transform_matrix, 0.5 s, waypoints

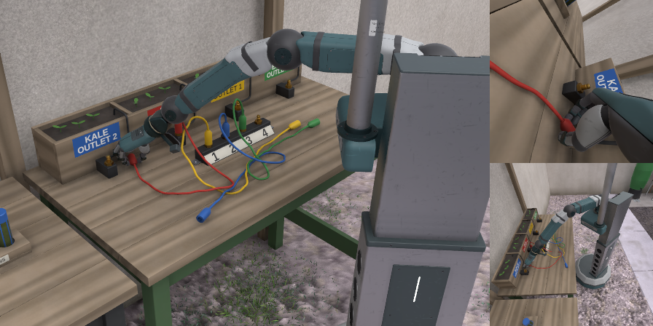R 220 761 867, 40 17 -90, -30 95 4, 23, tips 15 29 124, 21 65 126, 4 70 125. Base. Camera -1225 361 1783, 85 4 -53, 6 -100 1
matrix: -0.866 -0.299 0.402 0.220 -0.253 0.953 0.165 0.761 -0.432 0.042 -0.901 0.867; gripper: 0.023; thumb: 0.015 0.029 0.124; index: 0.021 0.065 0.126; middle: 0.004 0.070 0.125
base: 0.000 0.000 0.000

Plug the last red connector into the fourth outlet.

matrix: -0.866 -0.300 0.401 0.221 -0.255 0.953 0.163 0.760 -0.431 0.038 -0.902 0.865; gripper: 0.001; thumb: 0.020 0.068 0.106; index: 0.020 0.035 0.113; middle: 0.005 0.056 0.120
